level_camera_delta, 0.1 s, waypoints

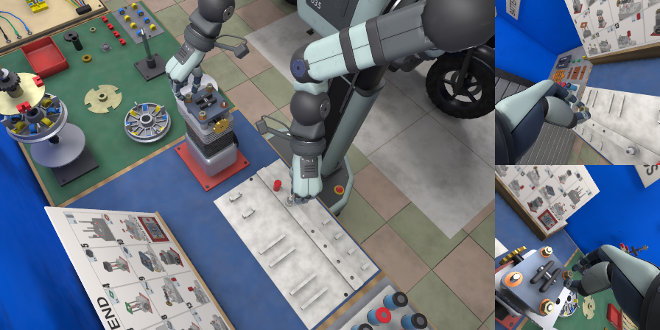R -109 613 518, 1 100 1, -79 1 -62, 10, tips 12 23 104, 13 55 105, 6 37 58, -9 35 52. L 126 667 295, 0 100 0, -9 0 100, 3, tips 13 -28 104, 13 -49 105, 6 -38 52, -9 -36 47. Base. Camera 880, 3 88 48, 100 -4 0

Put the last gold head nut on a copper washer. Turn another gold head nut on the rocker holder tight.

R500499498500426500501t500500500i500500500m500499503r500499503 L501501499500501500497t500488496i502512496m500500500r500501500 B500500501
